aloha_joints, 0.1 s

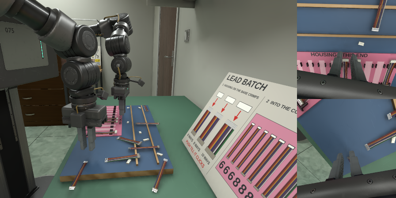R joints 109 27 -126 109 -59 7 -101, 501 -223 62, 0 1 -100, 100 0 0, 15. L joints 104 7 -118 97 -62 11 5, 508 74 60, 0 0 -100, 10 -99 0, 20. Torso joints 643. Camera 750 -638 339, -16 95 -28, 98 18 2
[1.812, 0.123, -2.058, 1.696, -1.091, 0.185, 0.092, 0.18, 1.895, 0.467, -2.202, 1.902, -1.023, 0.122, -1.766, 0.14, 0.643]

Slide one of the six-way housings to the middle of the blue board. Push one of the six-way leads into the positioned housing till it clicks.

[1.798, 0.040, -2.072, 1.540, -1.085, 0.243, 0.000, 0.18, 1.890, 0.546, -2.214, 1.874, -1.039, 0.123, -2.044, 0.14, 0.644]
